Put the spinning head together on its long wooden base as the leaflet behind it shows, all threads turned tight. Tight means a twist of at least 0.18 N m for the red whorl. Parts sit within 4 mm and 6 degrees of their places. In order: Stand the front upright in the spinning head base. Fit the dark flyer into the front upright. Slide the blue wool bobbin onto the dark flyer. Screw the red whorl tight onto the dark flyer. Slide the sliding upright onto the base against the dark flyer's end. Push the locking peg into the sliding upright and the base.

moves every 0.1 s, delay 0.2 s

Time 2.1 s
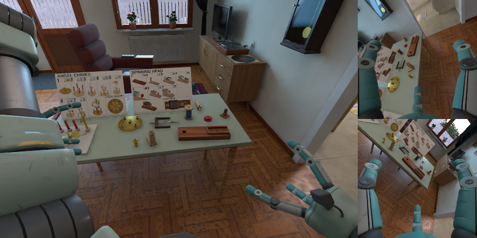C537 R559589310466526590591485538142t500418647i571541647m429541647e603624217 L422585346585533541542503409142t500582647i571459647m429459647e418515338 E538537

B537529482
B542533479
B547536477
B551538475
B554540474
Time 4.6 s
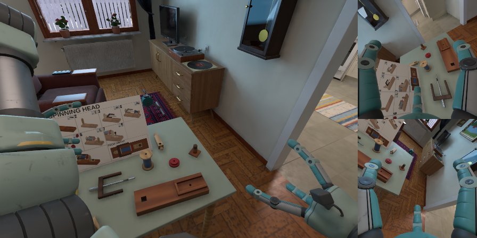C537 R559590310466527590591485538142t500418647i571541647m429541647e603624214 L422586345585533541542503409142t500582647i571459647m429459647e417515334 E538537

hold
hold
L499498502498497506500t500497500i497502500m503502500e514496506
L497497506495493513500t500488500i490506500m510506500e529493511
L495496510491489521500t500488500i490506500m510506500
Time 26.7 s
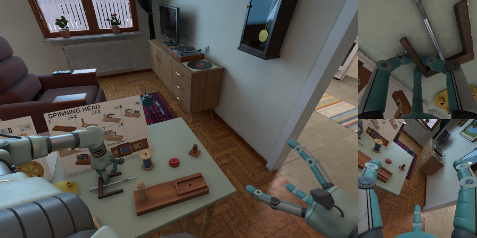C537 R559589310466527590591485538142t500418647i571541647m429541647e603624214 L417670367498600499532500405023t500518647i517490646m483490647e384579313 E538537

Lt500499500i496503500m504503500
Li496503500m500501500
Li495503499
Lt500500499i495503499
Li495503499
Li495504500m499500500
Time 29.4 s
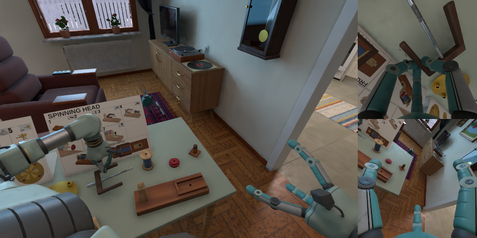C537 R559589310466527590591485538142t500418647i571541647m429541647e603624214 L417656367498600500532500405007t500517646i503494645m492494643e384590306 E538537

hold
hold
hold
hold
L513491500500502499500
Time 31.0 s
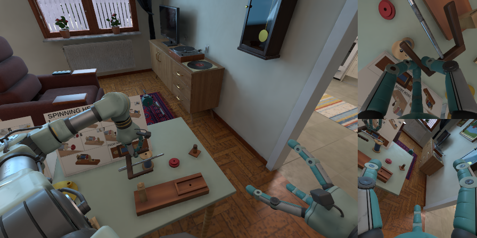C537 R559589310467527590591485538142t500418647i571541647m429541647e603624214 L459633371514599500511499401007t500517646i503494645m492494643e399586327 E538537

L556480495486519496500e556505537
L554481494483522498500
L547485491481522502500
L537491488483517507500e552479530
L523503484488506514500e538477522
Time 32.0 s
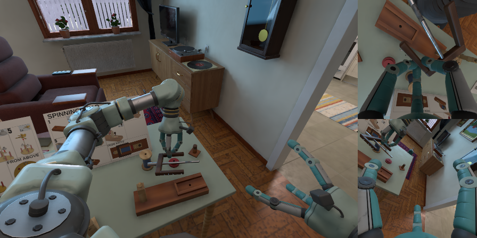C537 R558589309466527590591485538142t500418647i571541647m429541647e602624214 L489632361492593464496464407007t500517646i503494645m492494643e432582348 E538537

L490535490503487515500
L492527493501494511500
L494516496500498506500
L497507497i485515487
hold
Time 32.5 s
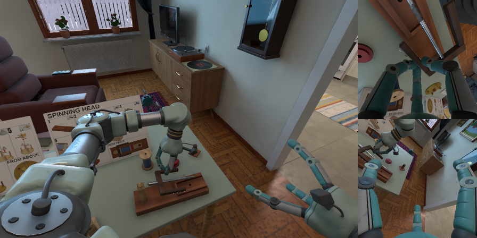C537 R558589309466527590591485538142t500418647i571541647m429541647e603624215 L485649357475591466527473407007t500517646i503494645m492494643e436587347 E538537

hold
hold
L498497498500501500500
L496497497501502500500
L495497497
L496498497
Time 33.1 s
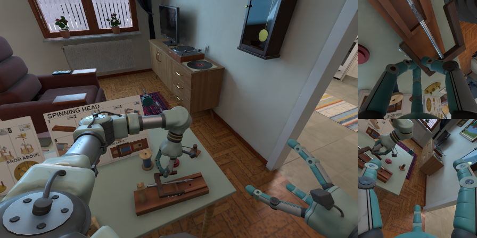C537 R558589309466527590591485538142t500418647i571541647m429541647e603624215 L484650356473590467526473407007t500517646i503494645m492494643e435587347 E538537

L496498497
L497499497
L497499498500500499500
L498499498500500498500
L498497498501500496500
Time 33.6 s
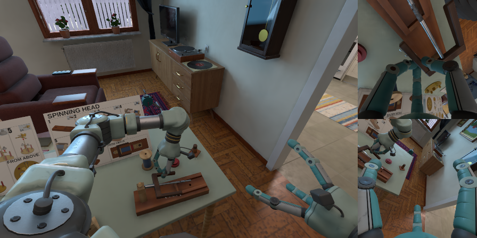C537 R558589309466527590591485538142t500418647i571541647m429541647e603624215 L482650356473591468525474407007t500517646i503494645m492494643e433587347 E538537

L498495498502500494500
L497491498503500491500
L496489498504500488500
L495489497504500488500
L495490497503500490500
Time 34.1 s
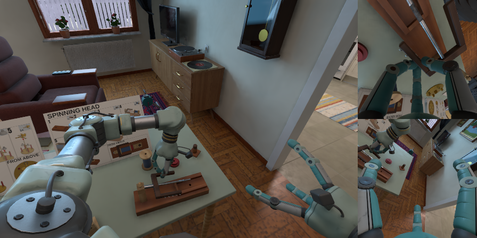C537 R558589309466527590591485538142t500418647i571541647m429541647e603624215 L481649355481594470523475406007t500517646i503494645m492494643e426586344 E538537

L497492497502500494500
hold
L500497499500500499500
hold
hold
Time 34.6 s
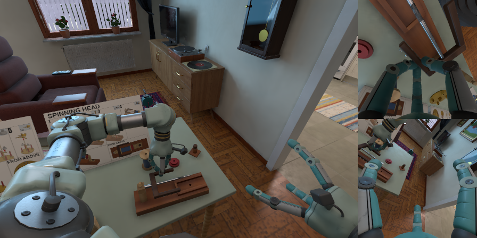C537 R558589310466527590591485538142t500418647i571541647m429541647e603624215 L480646355492596474520476405007t500517646i503494645m492494643e420585342 E538537

L497498497500500499500t500484492i486516486
L494497496501499498500e492502495
L491497495
L490497495501500498500
L490498496
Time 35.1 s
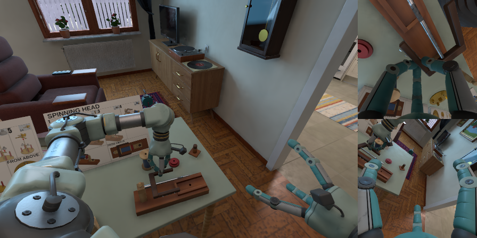C537 R558589309466527590591485538142t500418647i571541647m429541647e603624214 L479646354494596474520476405007t500517646i503494645m492494643e417585341 E538537

L491498496
L493499496
L495499497499500501500
L498499498499500503500
L499499498499500504500
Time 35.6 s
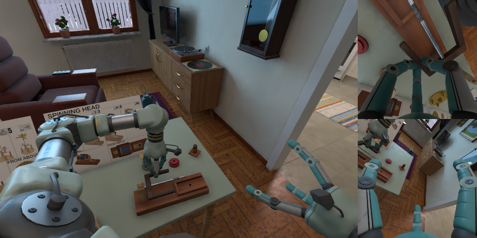C537 R558589310466527590591485538142t500418647i571541647m429541647e603624215 L475646353495597475520476405006t500517646i503494645m492494643e413584339 E538537

L500500499499500504500
L500500499499500503500
L500499499499500502500
hold
hold
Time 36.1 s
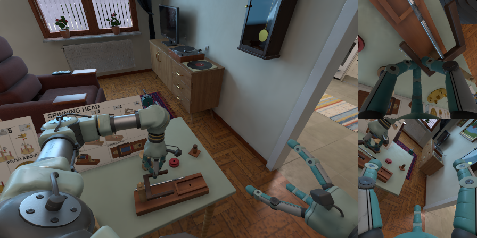C537 R558589310466527590591485538142t500418647i571541647m429541647e603624214 L474647353490596473521475405006t500517646i503494645m492494643e416584340 E538537

hold
Lt500492496i492508494m507504496
Lt500501500i499500500m501500500
Lt500502500i501499500m499499500
Lt500502500i502499500m497498500
Lt500503500i503499500m497498500
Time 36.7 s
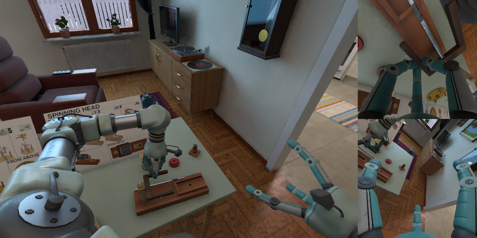C537 R558589309466527590591485538142t500418647i571541647m429541647e603624215 L474647353490596473521475405010t500520647i504493646m491494644e416584341 E538537

Lt500507500i512495500m492496501
Lt500509500i519493500m491495502
Lt500505500i515494501m491496502
Lt500500499i509497501m494497502
Lt500498500m496498501
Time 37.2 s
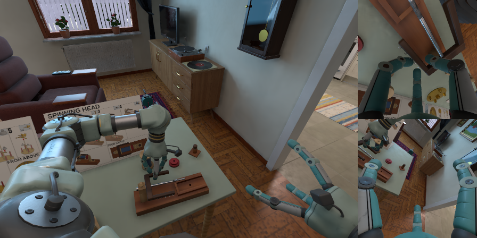C537 R558589310466527590591485538142t500418647i571541647m429541647e603624215 L474647353490596473521475405032t500528647i519487646m482489645e416584341 E538537

hold
L500497499
L501494500
L501488501
L504481504502500500500
L508475508504501499500
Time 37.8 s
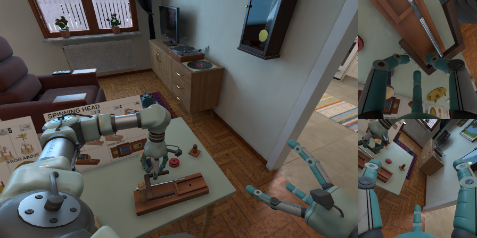C537 R558589310466527590591485538142t500418647i571541647m429541647e603624215 L474646353490596473521475405035t500526647i522487646m478487646e416583341 E538537

L515472513510503497500t500508500i508496500m492496500
L524473516516505494500t500517500i515492500m485492500
L532476519522506492500t500524500i521488500m479488500
L538478522527508490500t500526500i524486500m476486500e513509504
L541480524530509489500t500527500i525486500m475485500e515513503
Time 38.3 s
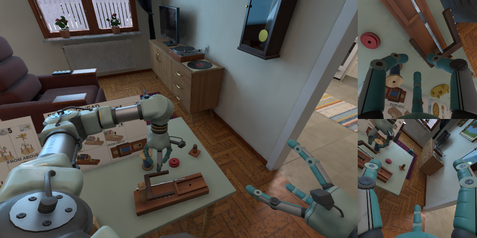C537 R558589309466527590591485538142t500418647i571541647m429541647e603624214 L481636359493599486516488402056t500537647i531482647m469482647e419580343 E538537

L542481524531509488500t500526500i525486500m475485500e515518501
L542481524532509488500t500517500i518490500m482490500e517520500
L542481524532509488500t500511499e516524498
L542481525532509488500t500506499i504498499e517527496
L542481525532509488500
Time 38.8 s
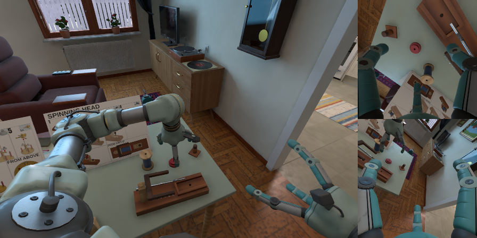C537 R558589310466527590591485538142t500418647i571541647m429541647e603624215 L499627372512594531505531405133t500574647i565463647m435463647e425587344 E538537

L539483523530508489500t500501500
L533486520526507490500t500499500
L524490514519506493500
L512494507
hold
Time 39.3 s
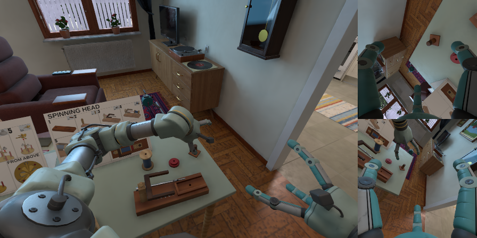C537 R558590310466527590591485538142t500418647i571541647m429541647e602624215 L517620384532569565503568427138t500577647i567462646m433462647e431598341 E538537

hold
hold
hold
hold
hold
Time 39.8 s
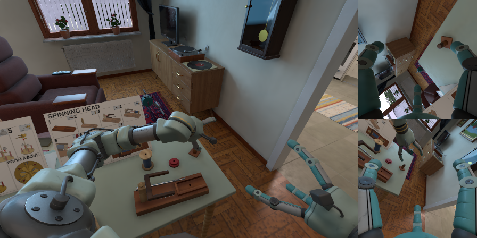C537 R558589310466527590591485538142t500418647i571541647m429541647e603624215 L519619385535564568503572431137t500577647i567462646m433462647e431599341 E538537

hold
B500500502
B501498506
B502496513
B503494520
B504493527
B506491533
B507489540
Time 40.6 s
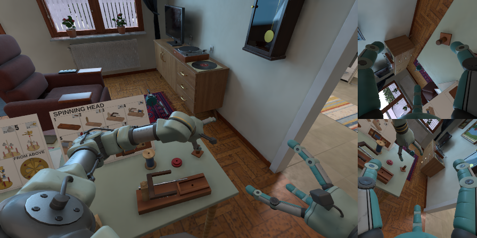C537 R559589310466527590591485538142t500418647i571541647m429541647e603624216 L519619385535564568503572431137t500577647i567462646m433462647e430599340 E538537

B507487546
B508486551
B509485557
B510483562
B511482567
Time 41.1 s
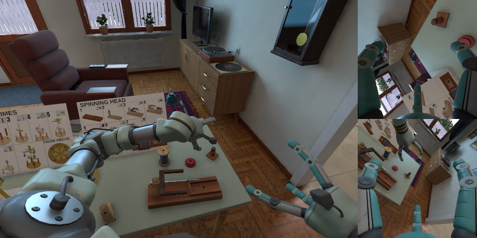C537 R558589310466527590591485538142t500418647i571541647m429541647e604624217 L519619385535564568503572431137t500577647i567462646m433462647e429599339 E538537

L500499499 B512481571
B513480575
B514479578
B514479580
B514478582
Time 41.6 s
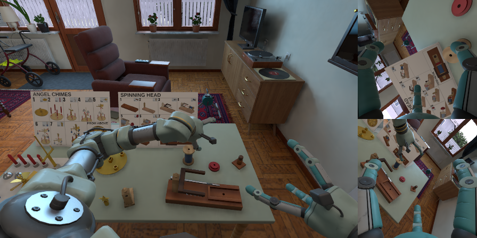C537 R558589310466527590591485538142t500418647i571541647m429541647e604624218 L519619385535564568503572431137t500577647i567462646m433462647e429599339 E538537

B514477584
B514477585
B515478585
B515478585
B514477585
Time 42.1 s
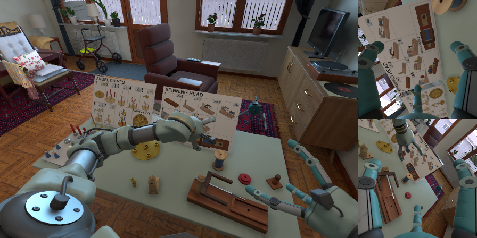C537 R558589310466527590591485538142t500418647i571541647m429541647e604624218 L519619385535564568503572431137t500577647i567462646m433462647e428599339 E538537

B514478583
B514478581
B513479579
B513480576
B512481572
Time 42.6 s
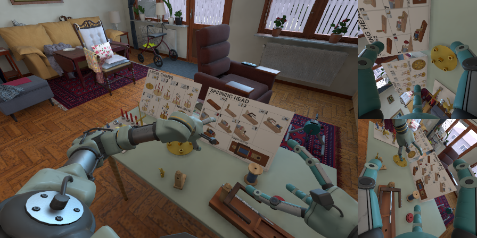C537 R558589310466527590591485538142t500418647i571541647m429541647e604624218 L519619385535564568503572431137t500577647i567462646m433462647e428599339 E538537

B511481568
B511483564
B510484559
B509485553
B508487548
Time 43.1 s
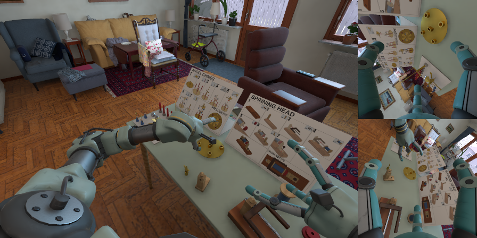C537 R558589310466527590591485538142t500418647i571541647m429541647e603624217 L519619385535564568503572431137t500577647i567462646m433462647e429599340 E538537

B507489542
B505490535
B504492529
B504494523
B503496516
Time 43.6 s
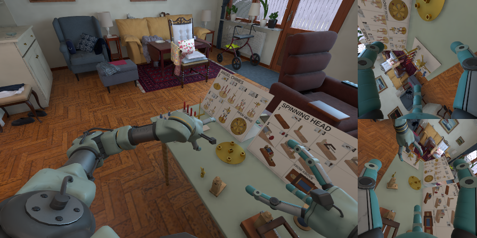C537 R558590309466527590591485538142t500418647i571541647m429541647e603624215 L519619385535564568503572431137t500577647i567462646m433462647e430599340 E538537

B501498508
hold
hold
hold
hold
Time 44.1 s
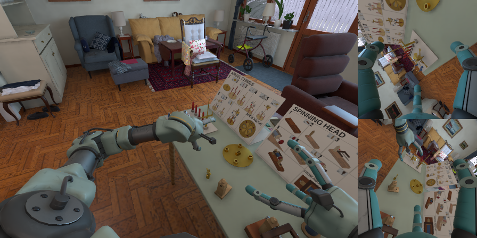C537 R558589309466527590591485538142t500418647i571541647m429541647e602624214 L519619385535564568503572431137t500577647i567462646m433462647e431599341 E538537

hold
E494501
E476505
E446512
E413519
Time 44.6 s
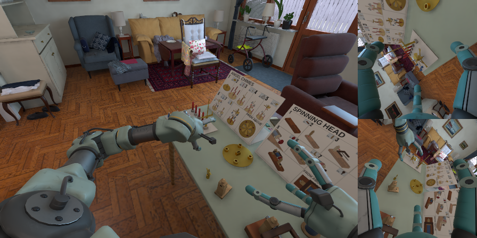C537 R557589310465527590591485539142t500418647i571541647m429541647e603624216 L517619385534564569504572431137t500577647i567462646m433462647e429599340 E537537

E383525
E362529
E352532
E353532
E365529
